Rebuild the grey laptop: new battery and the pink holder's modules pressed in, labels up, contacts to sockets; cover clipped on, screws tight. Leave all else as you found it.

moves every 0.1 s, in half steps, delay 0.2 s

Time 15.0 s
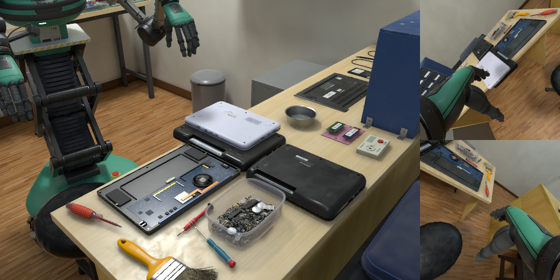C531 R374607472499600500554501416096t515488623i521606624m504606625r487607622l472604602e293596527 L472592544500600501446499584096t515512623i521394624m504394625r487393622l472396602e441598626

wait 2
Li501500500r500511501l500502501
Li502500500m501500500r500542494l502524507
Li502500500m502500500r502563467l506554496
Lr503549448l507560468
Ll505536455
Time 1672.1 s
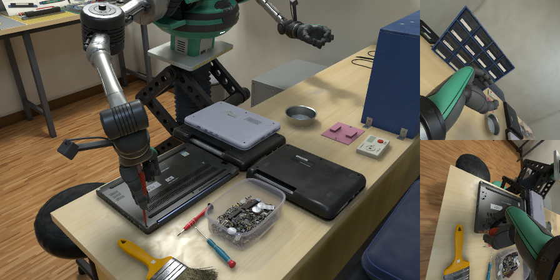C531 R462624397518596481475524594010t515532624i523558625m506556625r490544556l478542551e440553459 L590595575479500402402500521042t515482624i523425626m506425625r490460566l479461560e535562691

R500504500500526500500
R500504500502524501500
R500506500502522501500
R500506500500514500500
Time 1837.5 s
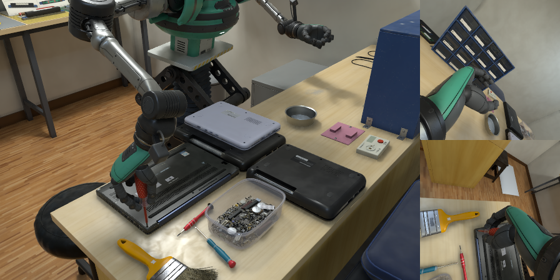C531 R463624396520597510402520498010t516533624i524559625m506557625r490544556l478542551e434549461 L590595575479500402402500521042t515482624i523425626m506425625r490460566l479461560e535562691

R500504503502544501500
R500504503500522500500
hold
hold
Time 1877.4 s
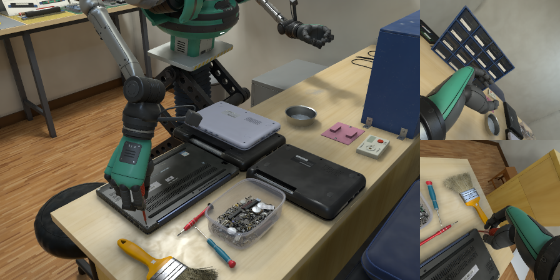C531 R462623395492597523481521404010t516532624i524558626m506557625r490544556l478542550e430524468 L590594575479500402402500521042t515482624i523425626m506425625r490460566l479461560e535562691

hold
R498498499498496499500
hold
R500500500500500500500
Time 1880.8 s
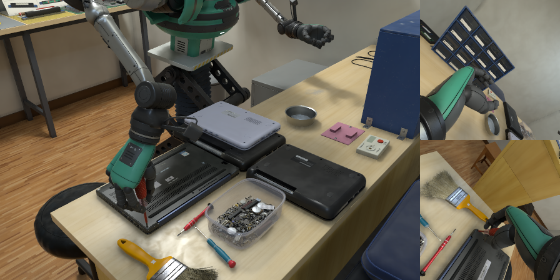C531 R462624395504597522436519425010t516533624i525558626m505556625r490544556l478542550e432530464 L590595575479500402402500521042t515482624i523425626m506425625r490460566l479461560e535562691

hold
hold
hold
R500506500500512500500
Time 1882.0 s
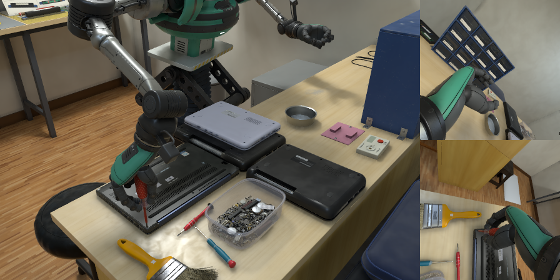C531 R463624396517597515404519482010t516533624i524559625m505556625r490544556l478542550e434547461 L590595575479500402402500521042t515482624i523425626m506425625r490460566l479461560e535562691

hold
R499504502500502500500
R499504502500512500500
R499506502500528500500
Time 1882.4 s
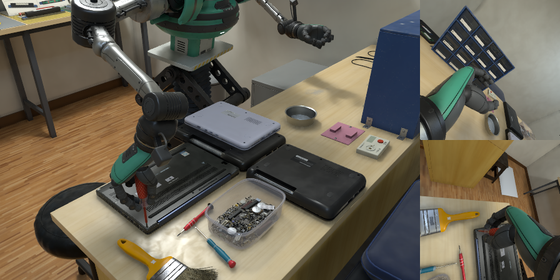C531 R463624396518597514402519489010t516533624i524559625m505556625r490544556l478542550e434550461 L590595575479500402402500521042t515482624i523425626m506425625r490460566l479461560e535562691

R499506502501546498500
R500504503503558500500
R502504501502560501500
R502506501502556501500
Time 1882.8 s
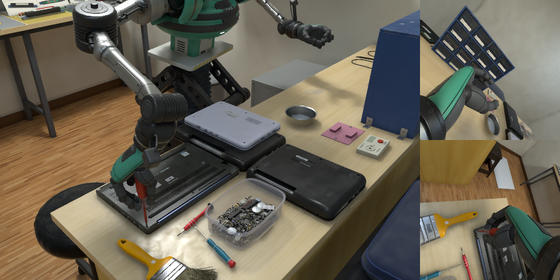C531 R463624396521597510402520507010t516533624i524558625m505556625r490544556l478542550e436554461 L590595575479500402402500521042t515482624i523425626m506425625r490460566l479461560e535562691

R500506503500538500500
R499506502500518500500
hold
hold
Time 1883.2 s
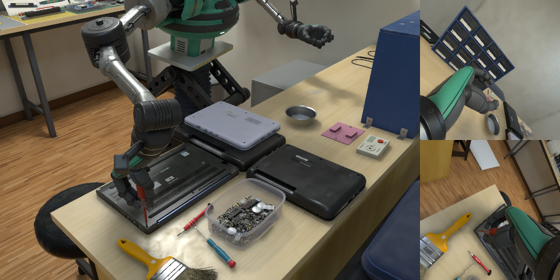C531 R463624396523597502412520543010t516533624i524559625m505556625r490544556l478542550e440561460 L590595575479500402402500521042t515482624i523425626m506425625r490460566l479461560e535562691

hold
R500504500502512501500
R500506500500528500500
R500506500500544500500
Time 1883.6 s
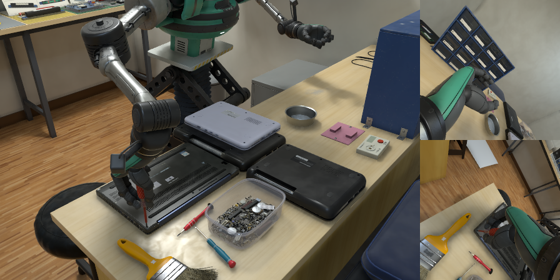C531 R463624396523597501413520545010t516533624i524558625m505556625r490544556l478542550e440562460 L590595575479500402402500521042t515482624i523425626m506425625r490460566l479461560e535562691

R500504500500556500500
R503504500502562501500
R503506500502558501500
R500506500500538500500
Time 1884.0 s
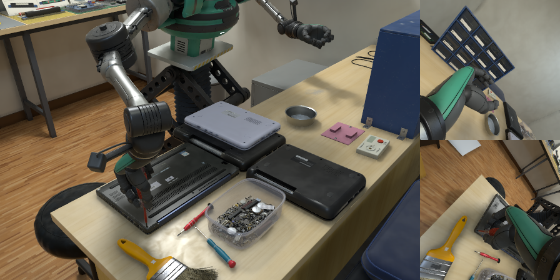C531 R463624396522597494433520572010t516533624i524558625m505556625r490544556l478542550e443564460 L590595575479500402402500521042t515482624i523425626m506425625r490460566l479461560e535562691

R500506500500516500500
hold
hold
R500506500500502500500
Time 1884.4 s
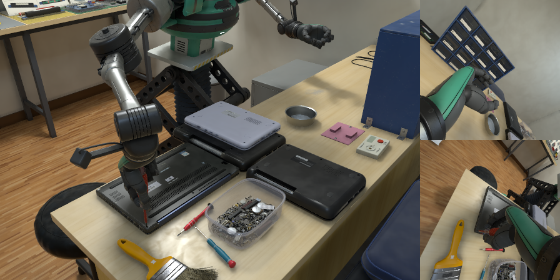C531 R463624396520597489451519585010t516533624i524559625m505556625r490544556l478542550e445565459 L590595575479500402402500521042t515482624i523425626m506425625r490460566l479461560e535562691

R500504500500514500500
R500506500500528500500
R501506498501544498500t501517495
R501504498501558498500
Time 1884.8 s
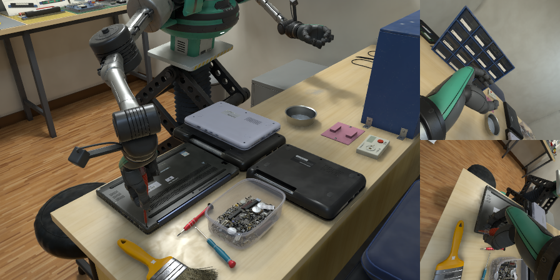C531 R463624396519597488457519588010t516533624i524559625m505556625r490544556l478542550e445565459 L590595575479500402402500521042t515482624i523425626m506425625r490460566l479461560e535562691

R502504501501562498500
R502506501502558501500
R500506500500538500500
R500506500501516498500
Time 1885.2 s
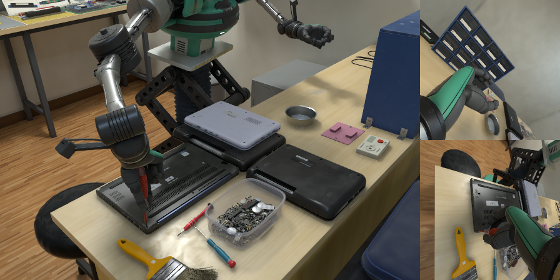C531 R463624396513597481494519598010t516533624i524559625m505556625r490544556l478542550e445566460 L590595575478500402402500522042t515482624i523425626m506425625r490460566l479461560e535562691

hold
hold
R500494500
R500484500500494500500
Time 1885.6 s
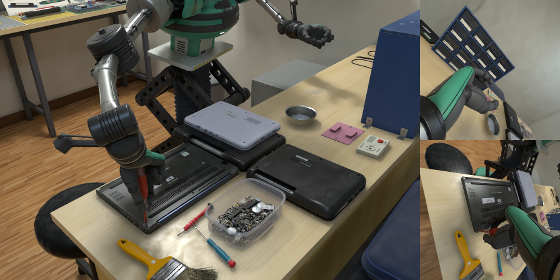C531 R463625396511597480506519598010t516533624i524559625m505556625r490544556l478542550e444566460 L590595575479500402402500521042t515482624i523425626m506425625r490460566l479461560e535562691

R500484500499458502500
R500492500499418502500
R501498498499398502500
R503498497499394502500
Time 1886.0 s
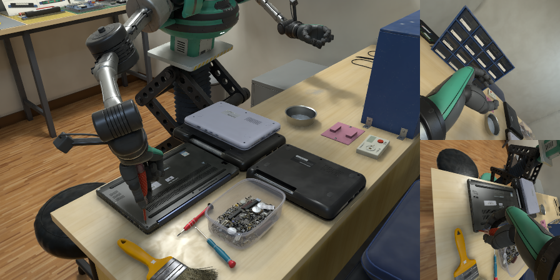C531 R463622396514597483486519597010t516533624i524559625m505557625r490544556l478542550e444565460 L590594575479500402402500521042t515482624i523425626m506425625r490460566l479461560e535562691

R500498497499394502500
R498500499499394502500
R498500499499394502500
R501500498500394500500
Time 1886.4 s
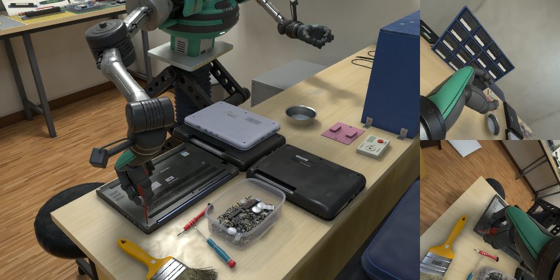C531 R463622396522597497422519560010t516533624i524559625m505557625r490544556l478542550e443562459 L590594575479500402402500521042t515482624i523425626m506425625r490460566l479461560e535562691

R501500498498396499500
R501500498498396499500
R500498500498396499500
R500498500498394499500
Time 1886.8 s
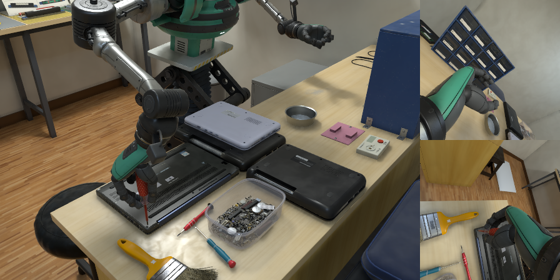C531 R463622395518598513403520488010t516533624i524559625m505557625r490544556l478542550e435550461 L590594575478500402402500522042t515482624i523425626m506425625r490460566l479461560e535562691

R498498499498394499500e484426523
R498498499498396499500
R498498496500396497500
R498498496500396497500
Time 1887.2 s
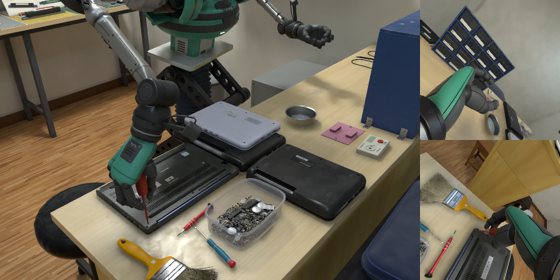C531 R463623396504597522439520423010t516533624i524559625m505557625r490544556l478542550e432531465 L590595575479500402402500521042t515482624i523425626m506425625r490460566l479461560e535562691

R500498497498400496500
R501498498497408497500
R500498497497436497500
R500498497498472499500
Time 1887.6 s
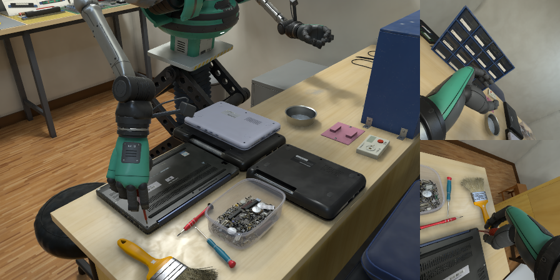C531 R462623395489597520508521403010t516533624i524559625m505557625r490544556l478542550e428523469 L590594575478500402402500522042t515482624i523425626m506425625r490460566l479461560e535562691

hold
hold
R501498498500500500500t500517494
hold
R500500500
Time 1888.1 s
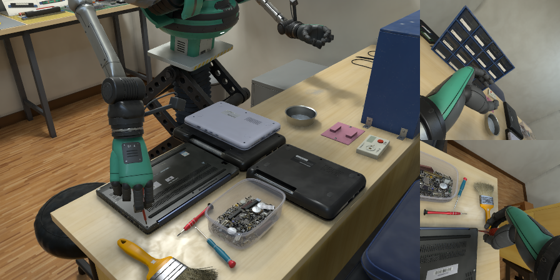C531 R462623395485597517527520406010t516533624i524559625m505557625r490544556l478542550e426523471 L590595575478500402402500522042t515482624i523425626m506425625r490460566l479461560e535562691

R500506500
R501508498
R500508497
R498506499
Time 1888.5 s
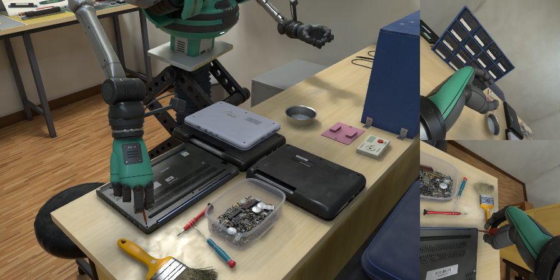C531 R462623395485597517528521406010t515533624i524559625m505557625r490544556l478542550e426524471 L590594575479500402402500521042t515482624i523425626m506425625r490460566l479461560e535562691

hold
hold
R500502500
hold
hold
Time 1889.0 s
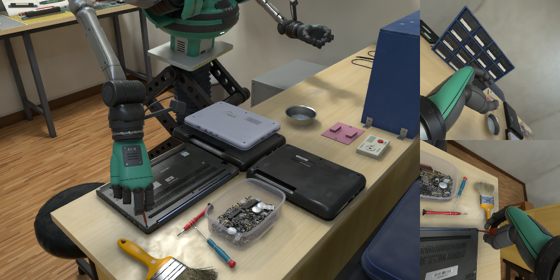C531 R462624395485597517528520406010t515533624i524559625m505557625r490544556l478542550e427525470 L590595575479500402402500521042t515482624i523425626m506425625r490460566l479461560e535562691

R502502501
R502500501
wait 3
R502500501
hold
hold
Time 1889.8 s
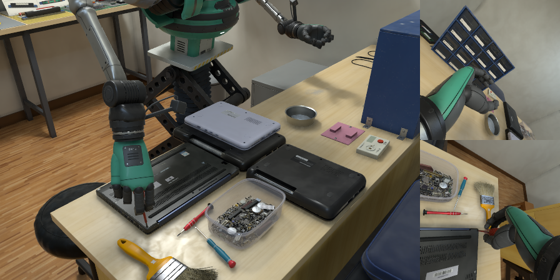C531 R462624395485597517528520406010t515533624i524559625m505557625r490544556l478542550e427524470 L590594575479500402402500521042t515482624i523425626m506425625r490460566l479461560e535562691

hold
hold
R498500499
hold
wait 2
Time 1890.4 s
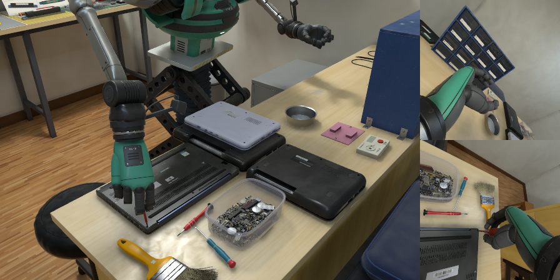C531 R462624395485597517528520406010t515533624i524559625m505557625r490544556l478542550e427524470 L590595575479500402402500521042t515482624i523425626m506425625r490460566l479461560e535562691

R499500502500508500500
R499502502500524500500
R499504502500540500500
R499504502502554501500
R499504502503560500500
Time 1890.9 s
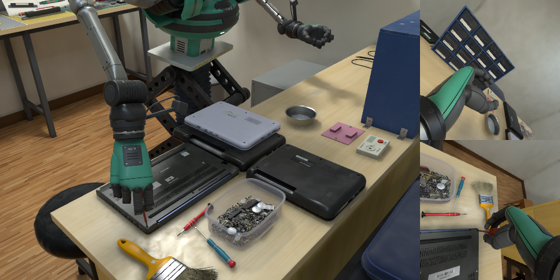C531 R462624395487597518520520404010t515533624i524559625m505557625r490544556l478542550e427524470 L590594575479500402402500521042t515482624i523425626m506425625r490460566l479461560e535562691

R499506502500560500500
R499506502500544500500
R500506503502522501500
hold
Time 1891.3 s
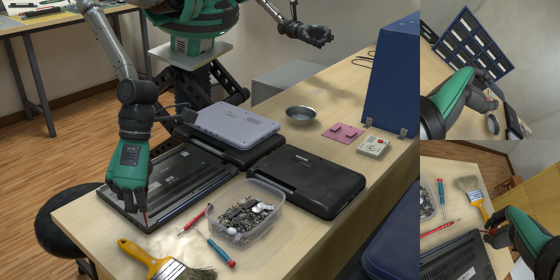C531 R462624395495598521481520404010t515533624i524559625m505557625r490544556l478542550e430524468 L590595575479500402402500521042t515482624i523425626m506425625r490460566l479461560e535562691

hold
R500506500500502500500
R499506502500514500500
R499506502501530498500
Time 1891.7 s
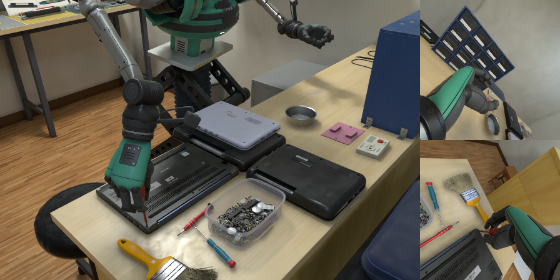C531 R462624395497598522471520406010t515533624i524559625m505557625r490544556l478542550e430525467 L590595575479500402402500521042t515482624i523425626m506425625r490460566l479461560e535562691

R500506500503548500500
R500504500502558501500
R500506503502560501500
R500506503502554501500
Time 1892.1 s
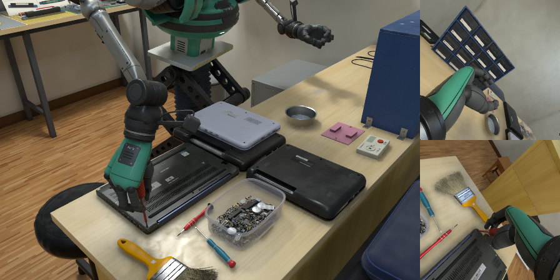C531 R462624395502598522453520414010t515533624i524559625m505557625r490544556l478542550e431527466 L590595575479500402402500521042t515482624i523425626m506425625r490460566l479461560e535562691

R500504500500534500500
Rt502517494m501495498
R500506500501502498500
hold
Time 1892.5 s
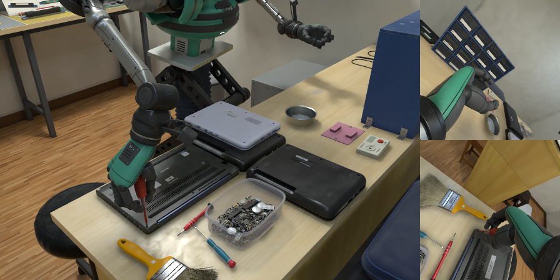C531 R462624395509598520425520436010t515533624i524558625m505557625r490544556l478542550e432533464 L590595575479500402402500521042t515482624i523425626m506425625r490460566l479461560e535562691

hold
R502504501502502501500
R500506503502516501500
R500506503500532500500
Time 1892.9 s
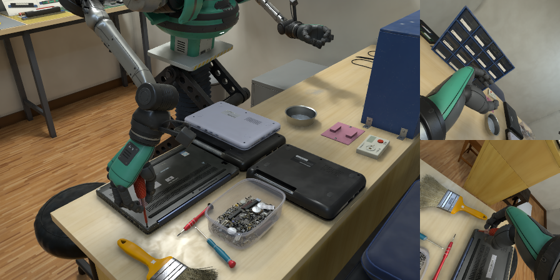C531 R462624395510598520425520437010t515533624i524559625m506557625r490544556l478542550e432533464 L590594575479500402402500521042t515482624i523425626m506425625r490460566l479461560e535562691

R499506504500546500500
R499504504501558498500
R499504504503560500500
R500506503502554501500
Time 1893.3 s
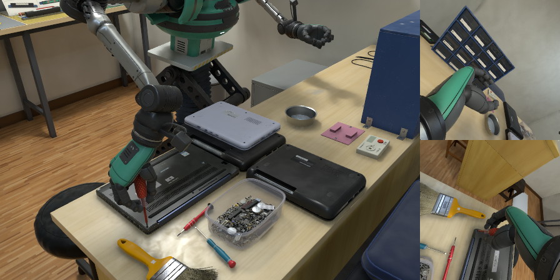C531 R462624396513598517413520454010t516533624i524559625m507557625r490544556l478542550e433537463 L590595575479500402402500521042t515482624i523425626m506425625r490460566l479461560e535562691

R500506503502534501500
hold
hold
R499506502500502500500
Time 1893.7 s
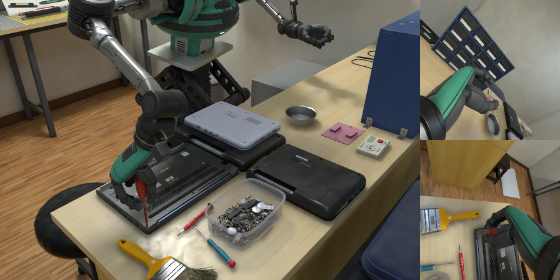C531 R463624396519598512403520488010t516533624i524558625m507557625r490544556l478542550e434545462 L590595575479500402402500521042t515482624i523425626m506425625r490460566l479461560e535562691

R500504503500516500500
R500504503503530500500
R502506501503546500500
R502504501501558498500
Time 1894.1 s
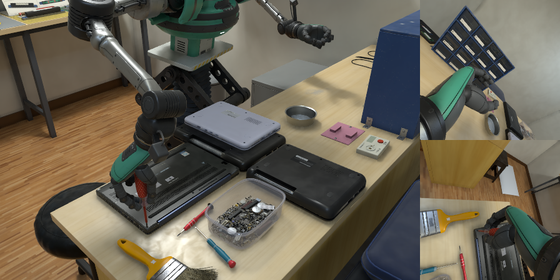C531 R463624396519598510402520493010t516533624i524559625m507557625r490544556l478542550e434546462 L590595575479500402402500521042t515482624i523425626m506425625r490460566l479461560e535562691

R500504503500562500500
R500506503502554501500
R502506501502534501500
hold
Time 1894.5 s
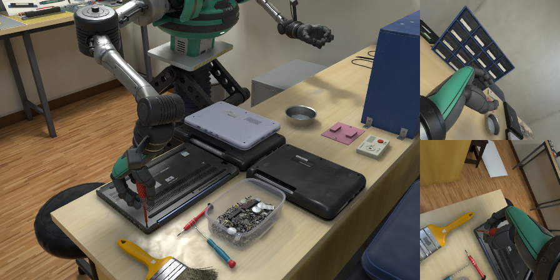C531 R463624397522597502407520531010t516533624i524558625m507557625r490544556l478542550e437556461 L590595575479500402402500521042t515482624i523425626m506425625r490460566l479461560e535562691

hold
hold
R500506500501508498500
R501504498501522498500
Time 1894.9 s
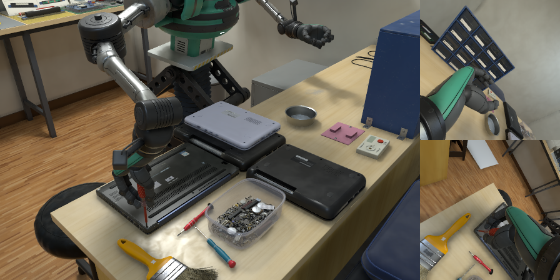C531 R463624397522598499413520544010t516533624i524558625m507557625r490544556l478542550e438559460 L590595575479500402402500521042t515482624i523425626m506425625r490460566l479461560e535562691

R503504500500540500500
R503506500500554500500
R503506500501560498500
R503504500503560500500
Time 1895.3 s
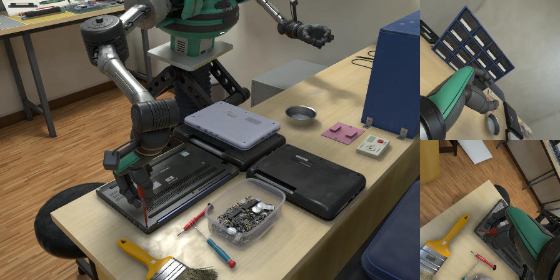C531 R463624396522598496421520557010t516533624i524558625m507557625r490544556l478542550e440561460 L590595575479500402402500521042t515482624i523425626m506425625r490460566l479461560e535562691

R503504500502544501500
R501504498500522500500
hold
R500504500t503517494i498491497m499494497
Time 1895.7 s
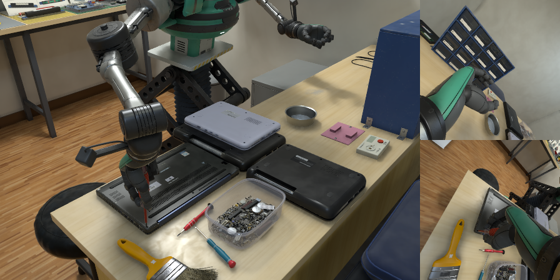C531 R463624396518598488449519584010t516533624i524558625m507557625r490544556l478542550e444564459 L590595575479500402402500521042t515482624i523425626m506425625r490460566l479461560e535562691

hold
hold
R501504498500508500500
R503504500501522498500
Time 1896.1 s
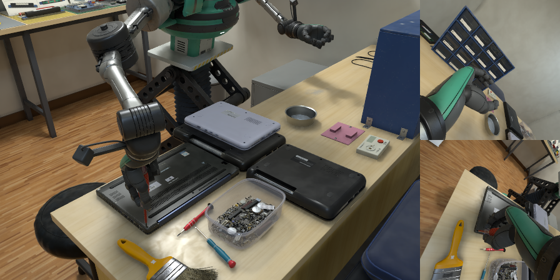C531 R463624396518598487451520585010t516533624i524559625m506556625r490544556l478542550e444564459 L590594575479500402402500521042t515482624i523425626m506425625r490460566l479461560e535562691

R503504500501538498500
R503506500501554498500
R503504500500560500500
R503504500500558500500
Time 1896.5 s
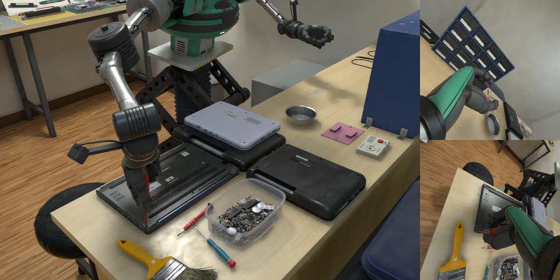C531 R463624396516598485465520591010t516533624i524559625m506556624r490544556l478542550e444564459 L590595575479500402402500521042t515482624i523425626m506425625r490460566l479461560e535562691

R503504500501544498500
R501504498501524498500
Rt501517494m500495498
hold
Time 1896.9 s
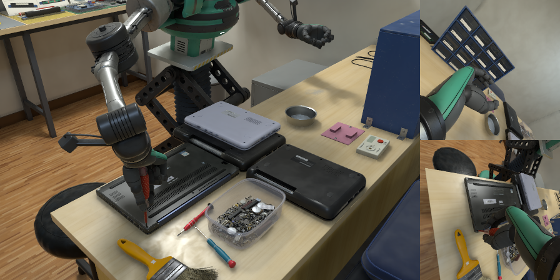C531 R464625396509598480502520598010t516533624i524559625m506556624r490544556l478542550e443564460 L590595575479500402402500521042t515482624i523425626m506425625r490460566l479461560e535562691

hold
R500494500
R500484500500492500500
R500484500500456500500
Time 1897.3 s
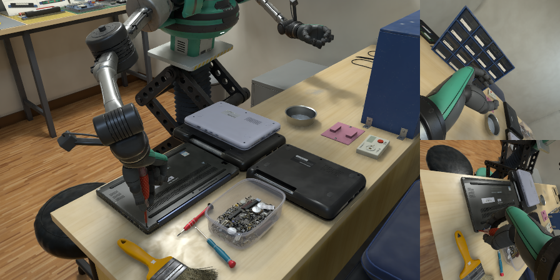C531 R464625396508598480506520598010t516533624i524559625m506556625r490544556l478542550e443564460 L590595575479500402402500521042t515482624i523425626m506425625r490460566l479461560e535562691

R500492500500418500500
R502498501500398500500
R500500500499394502500
R497500500499394502500
